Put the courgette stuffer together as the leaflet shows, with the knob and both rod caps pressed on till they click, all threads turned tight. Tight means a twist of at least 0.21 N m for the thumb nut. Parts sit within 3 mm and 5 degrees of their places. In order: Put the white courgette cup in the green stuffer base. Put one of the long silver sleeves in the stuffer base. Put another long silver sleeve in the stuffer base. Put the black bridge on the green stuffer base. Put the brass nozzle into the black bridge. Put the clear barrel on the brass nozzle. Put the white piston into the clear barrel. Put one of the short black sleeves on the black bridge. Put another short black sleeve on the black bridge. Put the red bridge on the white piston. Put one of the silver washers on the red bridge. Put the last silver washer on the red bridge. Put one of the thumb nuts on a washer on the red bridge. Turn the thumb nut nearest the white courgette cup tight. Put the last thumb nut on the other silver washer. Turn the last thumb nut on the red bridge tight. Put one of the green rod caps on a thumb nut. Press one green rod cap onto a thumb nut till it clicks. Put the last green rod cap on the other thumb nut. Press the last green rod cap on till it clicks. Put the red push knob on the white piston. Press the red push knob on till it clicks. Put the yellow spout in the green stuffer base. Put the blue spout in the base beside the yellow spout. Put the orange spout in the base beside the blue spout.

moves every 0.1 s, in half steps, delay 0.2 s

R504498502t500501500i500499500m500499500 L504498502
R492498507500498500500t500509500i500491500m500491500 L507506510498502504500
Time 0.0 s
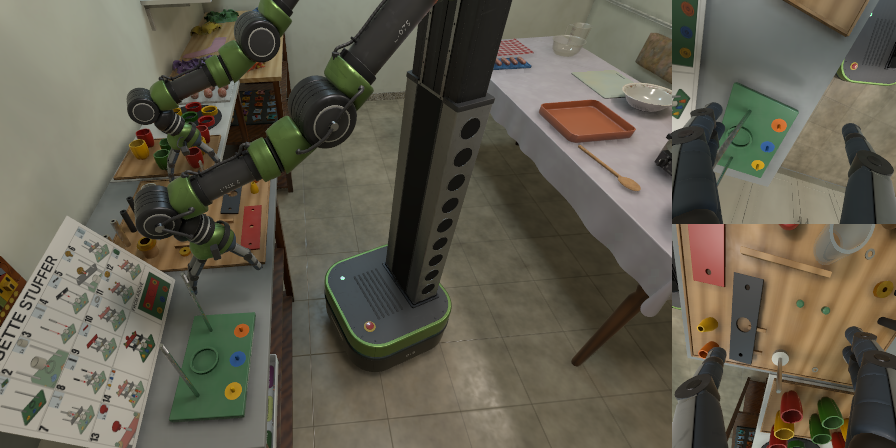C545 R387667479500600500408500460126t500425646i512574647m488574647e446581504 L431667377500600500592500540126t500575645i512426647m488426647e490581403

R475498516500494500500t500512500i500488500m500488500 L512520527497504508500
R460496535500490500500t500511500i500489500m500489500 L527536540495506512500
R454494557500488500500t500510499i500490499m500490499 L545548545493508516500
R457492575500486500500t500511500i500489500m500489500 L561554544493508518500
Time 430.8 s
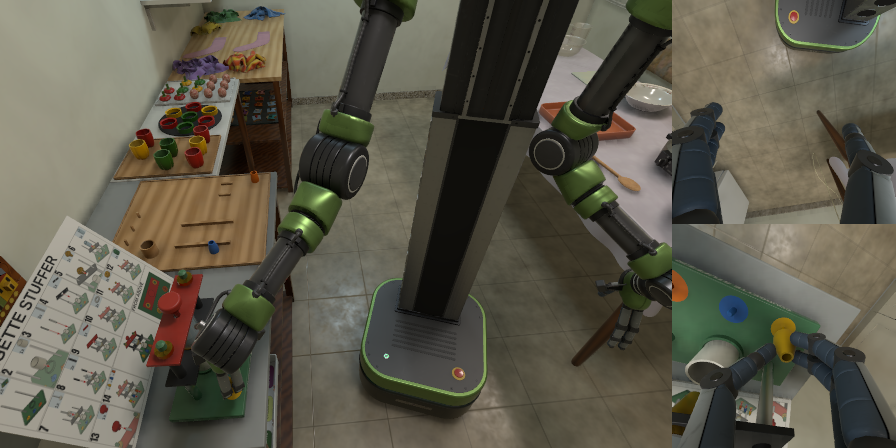C545 R439686326493599489555495417014t500484645i512515646m488514646e494599387 L664706371500600500526500597126t500575645i512426647m488426647e619615421

hold
hold
hold
R500506502
R502514502
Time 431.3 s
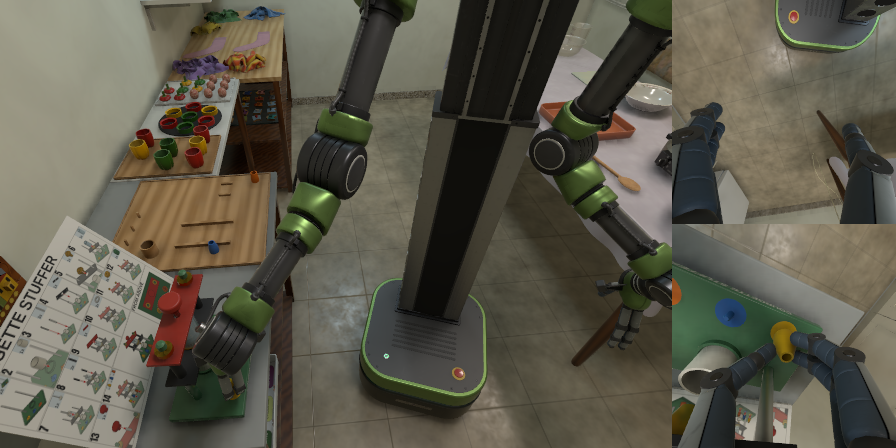C545 R439688326493599488555494417014t500484645i512515646m488514646e494599386 L664706371500600500526500597126t500575645i512426647m488426647e619615421

R502518502
R502518502
hold
hold
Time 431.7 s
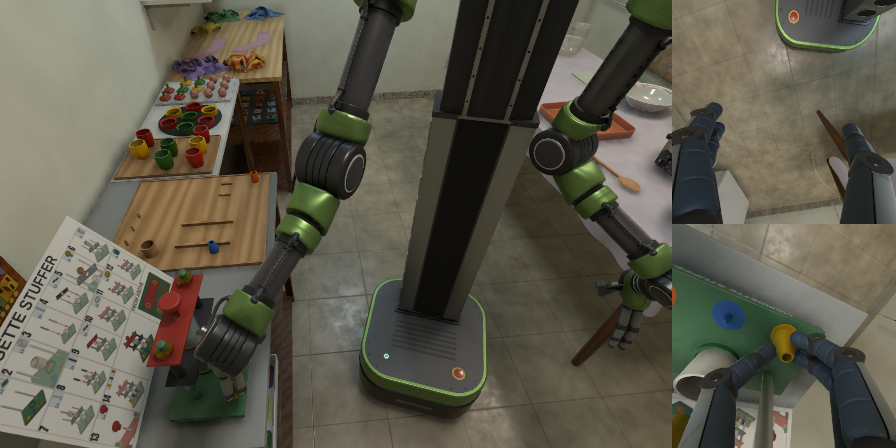C545 R439691326493599489555494417014t500484645i512515646m488514646e493598385 L664706371500600500526500597126t500575645i512426647m488426647e619615421

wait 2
Rt500505498i500495498m500495498
Rt500502499i500498499m500498499
Rt500499500i500501500m500501500
Rt500498500i500502500m500502500
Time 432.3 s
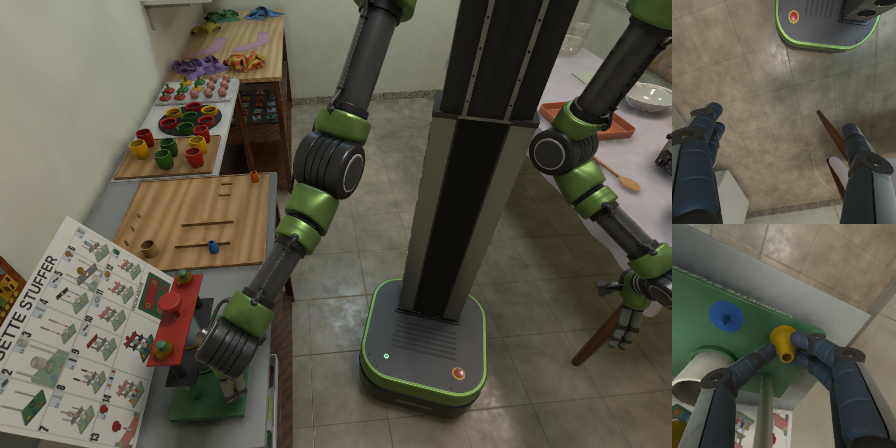C545 R439692326493599488555494417014t500484645i512515646m488514646e493597384 L664707371500600500526500597126t500575645i512426647m488426647e619615421

Rt500497500i500503500m500504500
Rt500497500i500504500
Rt500497500m500503500
Rt500499500m500503500
Rt500499500
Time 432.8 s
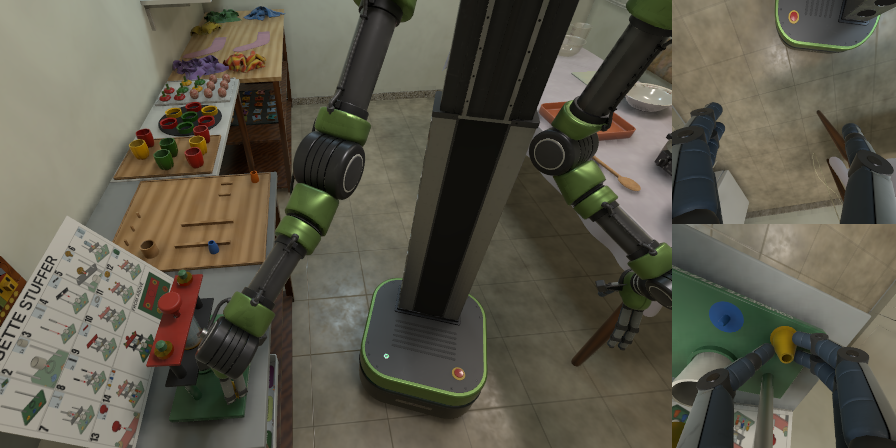C545 R439692326493599489555494417020t500480645i512518646m488518646e493597384 L664707371500600500526500597126t500575645i512426647m488426647e619615421

Ri500501500
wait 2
R500480502t500493500i500506500m500507500
R504460504
R527444516500494500500
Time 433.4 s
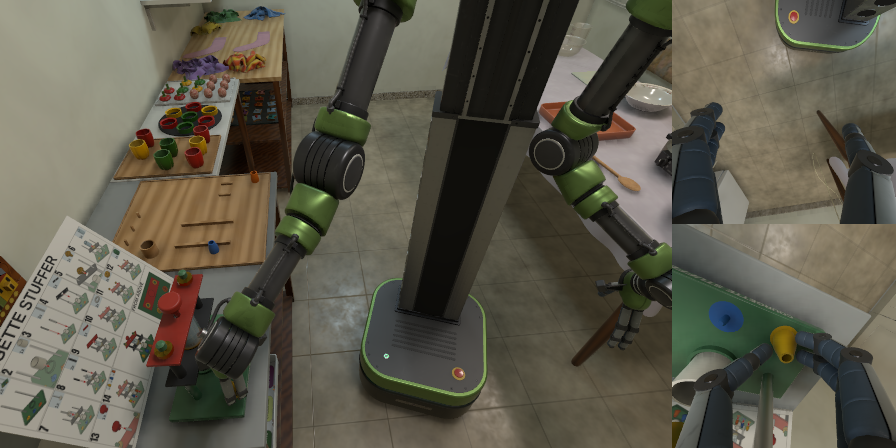C545 R439692326493599488555494417025t500479645i512521647m488521646e493597384 L664706371500600500526500597126t500575645i512426647m488426647e619615421

R552442535500488502500m500502500
R568444566500484502500
R568450597500480502500i500501500
R550456619500478502500
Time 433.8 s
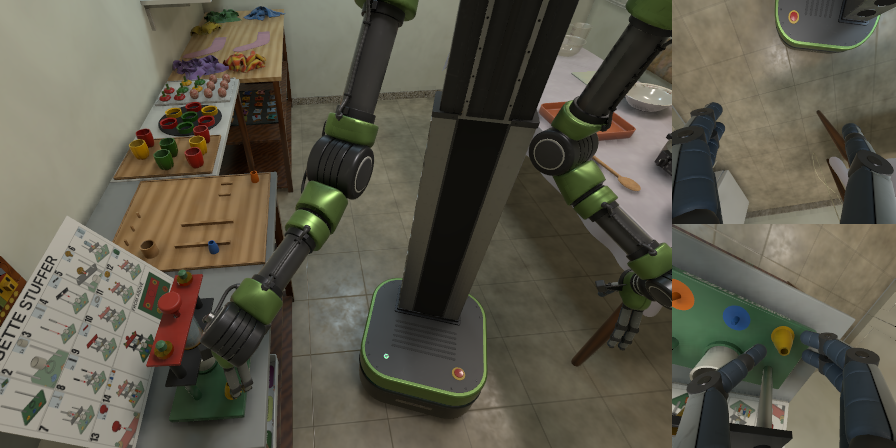C545 R443684329493599488558494419037t500472645i512526647m488527646e498603391 L664706371500600500526500597126t500575645i512426647m488426647e619615421

R529462634500476502500
R503470640500476502500
R483476641500476502500
R469480640500478504500
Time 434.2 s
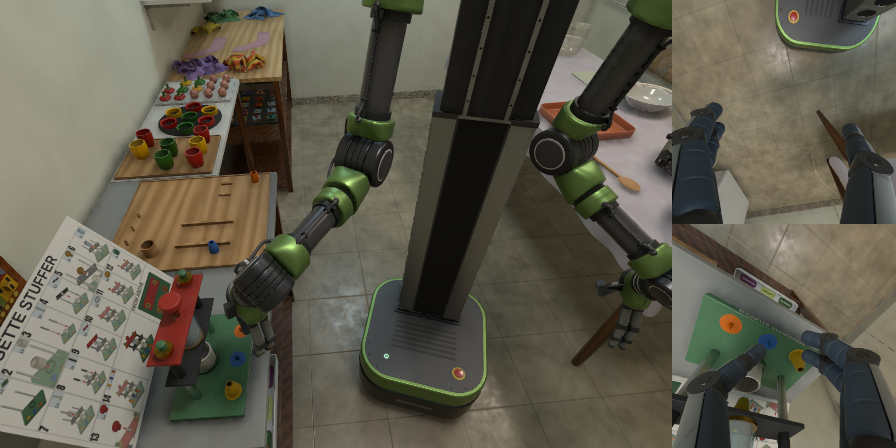C545 R451677347494599487567495426038t500472645i512527647m488527646e510614412 L664707372500600500526500597126t500575645i512426647m488426647e619615421

R457484638502478504500
R449486633502478504500
R441488631502476504500
R434492628500476504500
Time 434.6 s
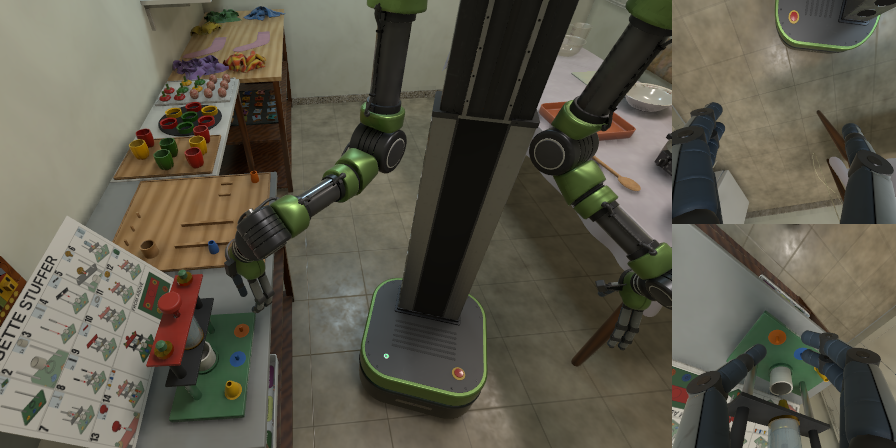C545 R445674370494599486576495436038t500472645i512527647m488527646e519617429 L664706371500600500526500597126t500575645i512426647m488426647e619615421

R428494626500478504500
R424496623500478504500
R420498621502478504500
R416502617502478504500
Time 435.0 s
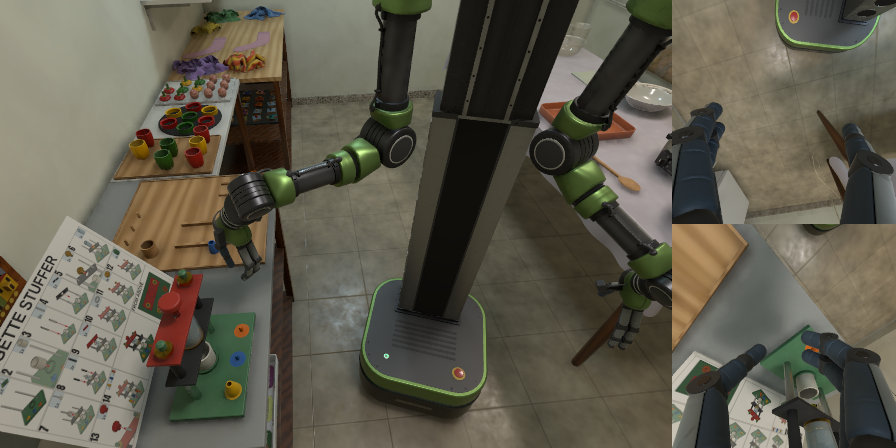C545 R434673390495599485584496446038t500472645i512527647m488527646e525617435 L664706372500600500526500597126t500575645i512426647m488426647e619615421

R412504615500478506500
R411510612500476506500
R409516608500476506500
R413526599502478504500
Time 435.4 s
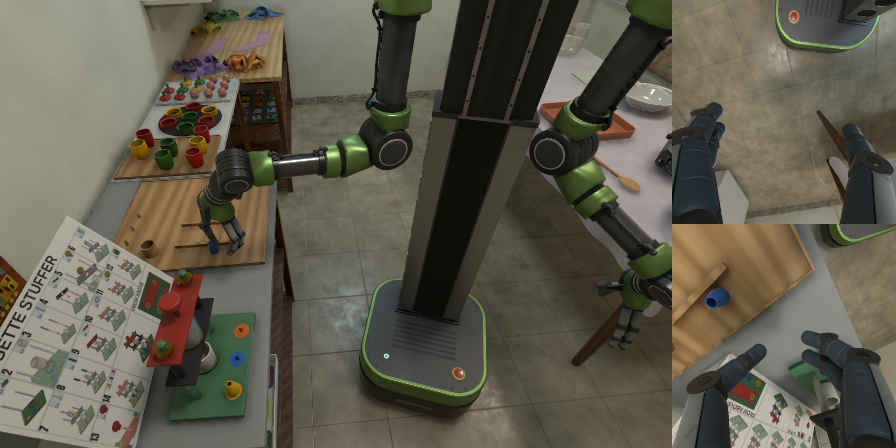C545 R419673411495599484591498459038t500472645i512527647m488527646e521617433 L664706372500600500526500597126t500575645i512426647m488426647e619615421

R424534583502482504500
R448542557502486504500
R472542532
R489532513
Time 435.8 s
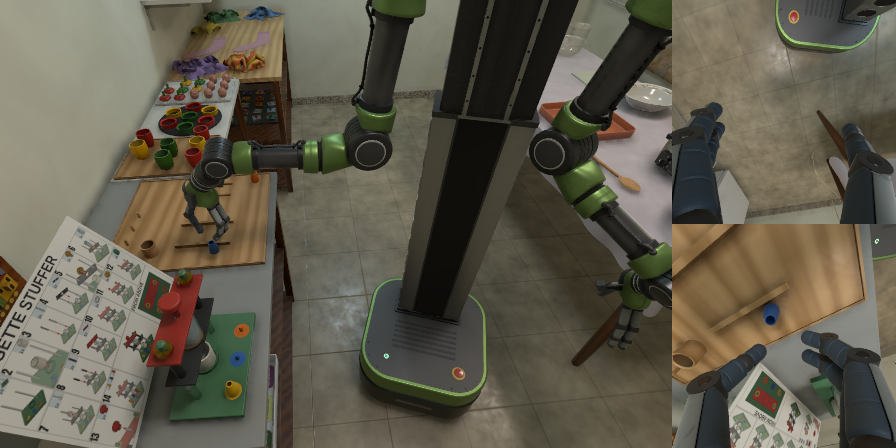C545 R407678424496598483595499469038t500472645i512527647m488527646e513616433 L664706372500600500526500597126t500575645i512426647m488426647e619615421

hold
hold
R502500502500500500500
hold
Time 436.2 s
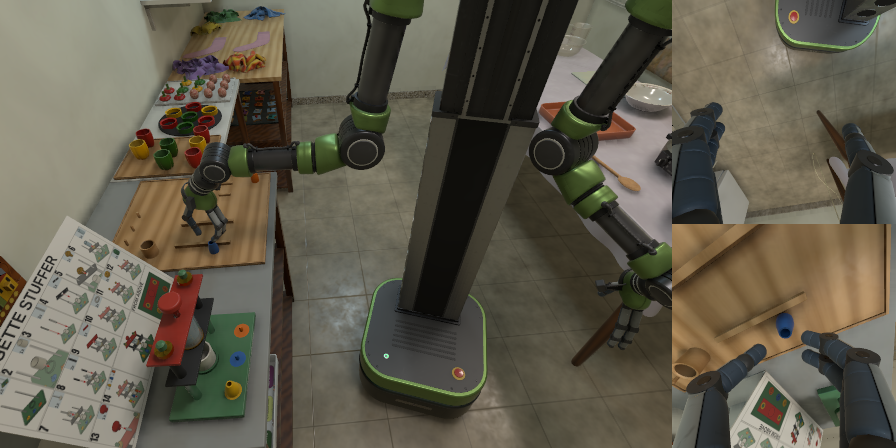C545 R404683426495598483596500471038t500472645i512527647m488527646e510616433 L664706372500600500526500597126t500575645i512426647m488426647e619615421

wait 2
R502512500
R502528500
R502544500
R502552502
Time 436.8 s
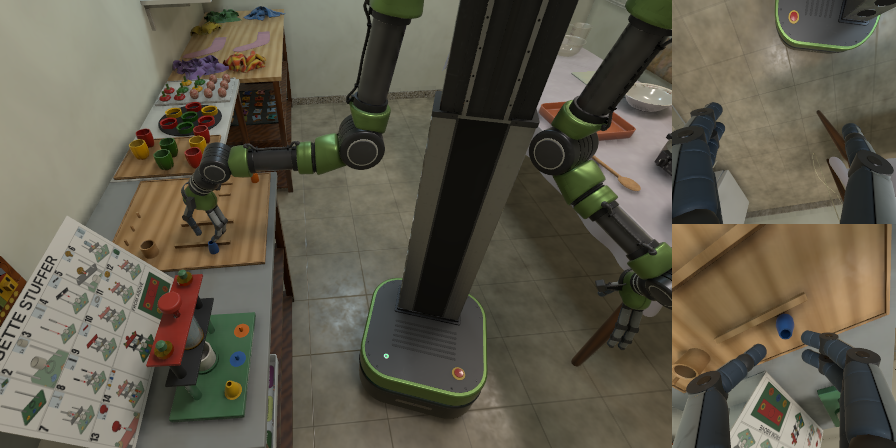C545 R404683427495599483596500471038t500472645i512527647m488527646e509616433 L664706372500600500526500597126t500575645i512426647m488426647e619615421

R502548502
R502540502
R502524500
hold
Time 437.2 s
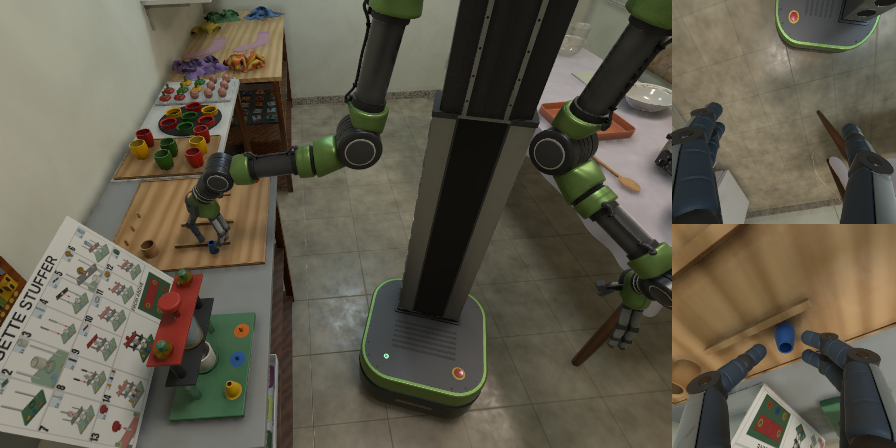C545 R404691427495599483596500472038t500472645i512527647m488527646e508616433 L664706372500600500526500597126t500575645i512426647m488426647e619615421

hold
hold
hold
hold
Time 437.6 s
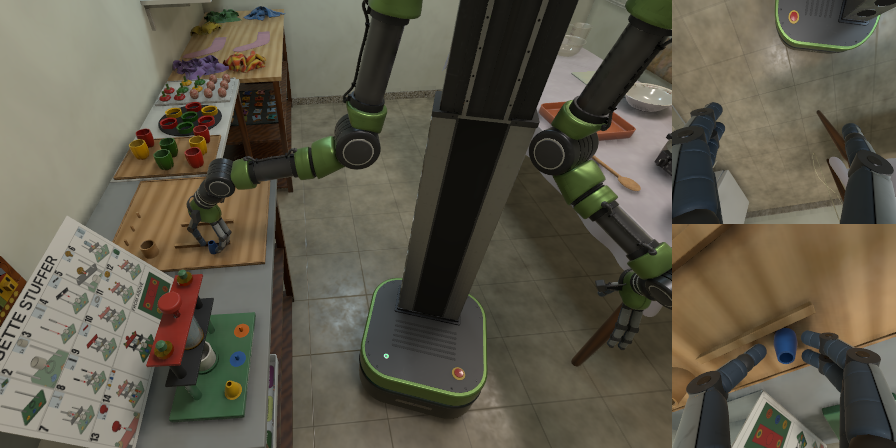C545 R404694427495599483596500471038t500472645i512527647m488527646e507616433 L664706372500600500526500597126t500575645i512426647m488426647e619615421

Rt500503500i500496500m500496500
Rt500504500i500495500
Ri500495500m500496500
Rt500504500i500495500m500496500
Rt500504500i500495500m500496500
Rt500504500i500495500m500496500
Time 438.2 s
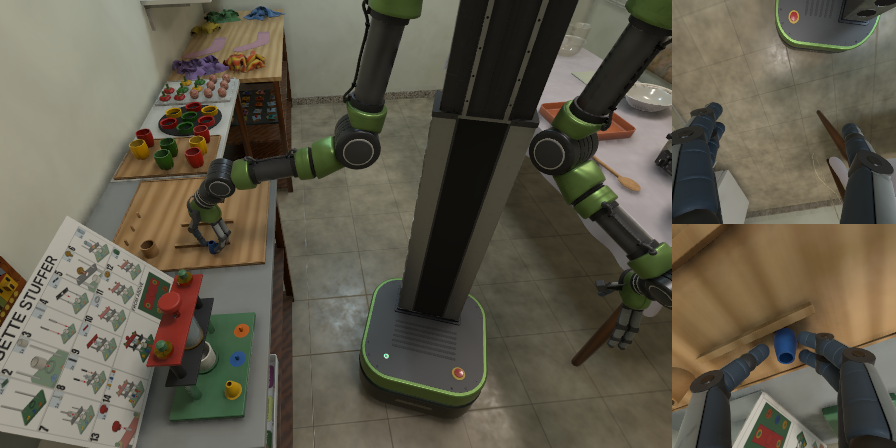C545 R405694427495599483596500471030t500475645i512522647m488523646e507616433 L664706372500600500526500597126t500575645i512426647m488426647e619615421

Rt500504500i500495500m500496500
Rt500504500i500495500m500496500
Rt500504500i500495500m500496500
Rt500499500i500500499m500496500
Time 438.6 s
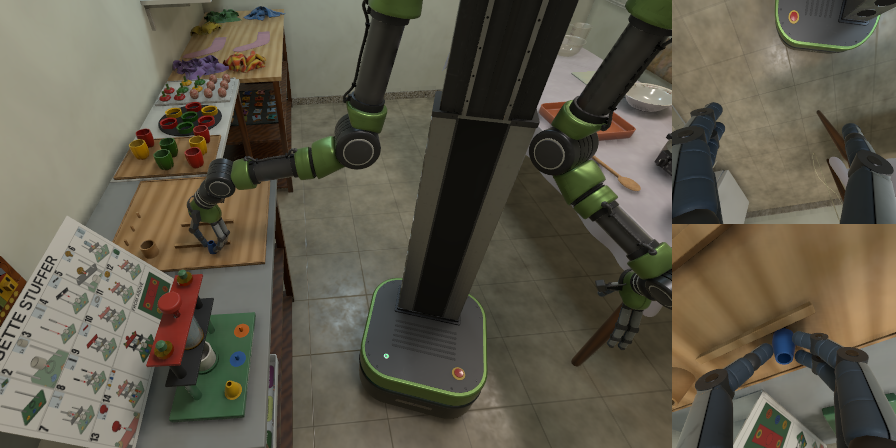C545 R405694427495599483596500471021t500480645i512517647m488518646e507616433 L664706372500600500526500597126t500575645i512426647m488426647e619615421

Ri500500499m500496500
Rm500496500
Rm500495500
Rt500501500m500499500
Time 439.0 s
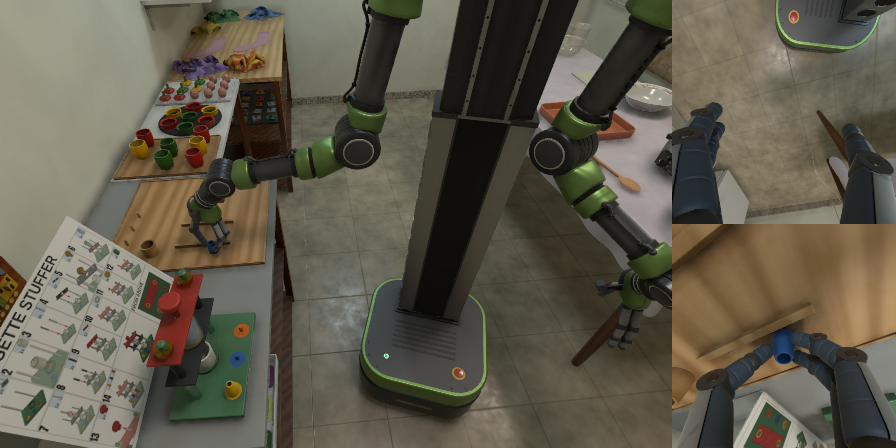C545 R405694427495599483596500471019t500479645i512516646m488514646e507616433 L664706372500600500526500597126t500575645i512426647m488426647e619615421

Rt500505499i500497500m500498499
Ri500498500m500499499
Ri500497500m500498499
Rt500504499i500497499m500497499
Rt500505498m500495498
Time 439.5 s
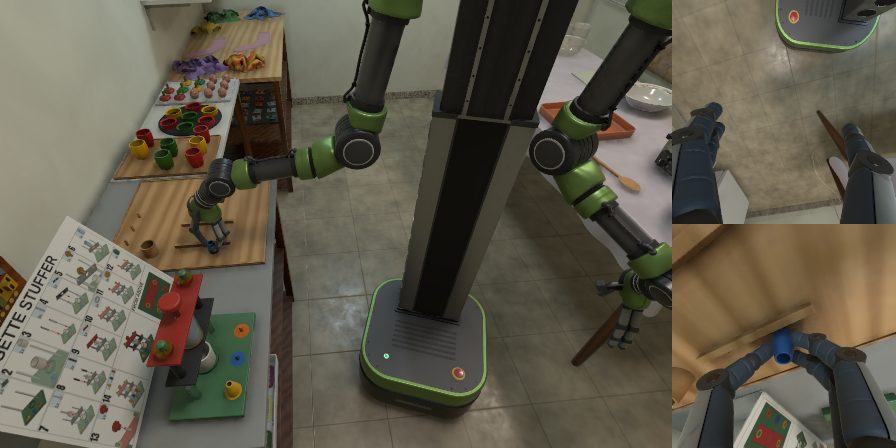C545 R405694427495599483596500471017t500481645i512516646m488514647e507616433 L664706372500600500526500597126t500575645i512426647m488426647e619615421

Ri500496498
hold
Rt500505499i500496499
hold
R502488500
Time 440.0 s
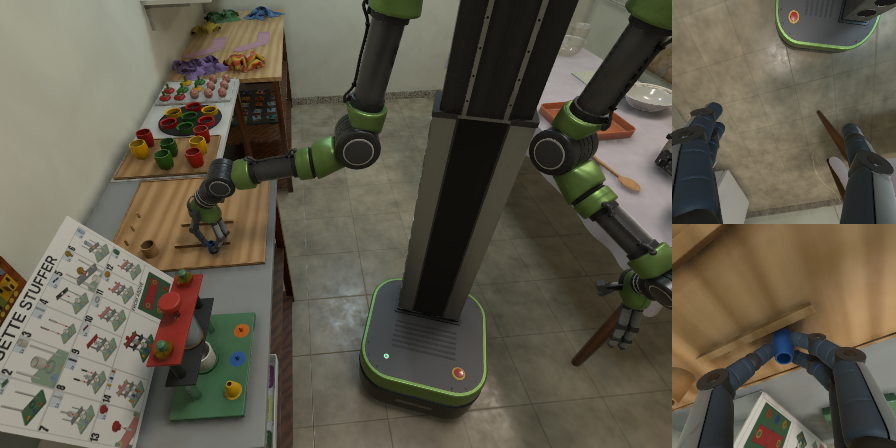C545 R405694427495599483596500471016t500481645i512515646m488513646e507616433 L664706372500600500526500597126t500575645i512426647m488426647e619615421

R504470500
R517452489500506500500
R540440473500512500500
R563440450500520500500
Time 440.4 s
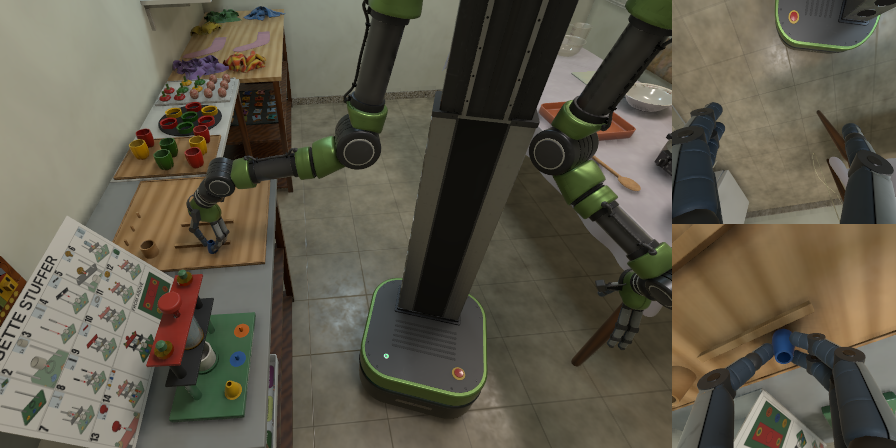C545 R405693426495599483596500471016t500481645i512515646m488513646e508616433 L664706372500600500526500597126t500575645i512426647m488426647e619615421

R583444429500524500500
R590452414500526500500t500506498m500495498
R588460403498528500500t500507497i500495498m500494498
R583466395498528498500t500508497m500493498
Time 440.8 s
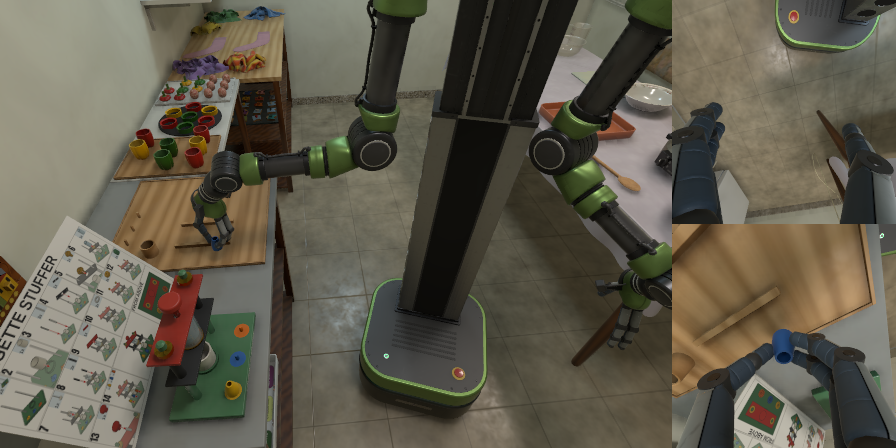C545 R413684420494599484593500463016t500481645i512515646m488513646e518617433 L664706372500600500526500597126t500575645i512426647m488426647e619615421

R577472389498528498500
R570476382500528498500t500507498
R562478378500528500500
R554480373500528500500
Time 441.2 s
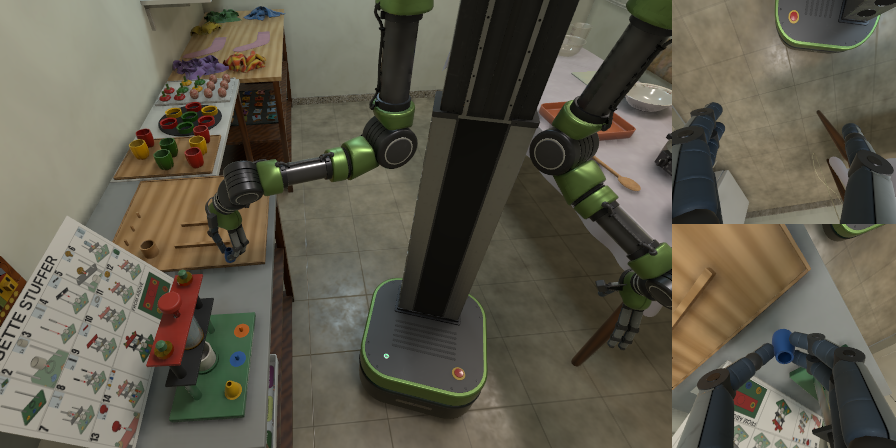C545 R427678403492599485586500449015t500482645i512514646m488513647e526617435 L664706372500600500526500597126t500575645i512426647m488426647e619615421

R546484371498528500500
R539488366498528498500
R529492364498528498500
R519496363498526498500
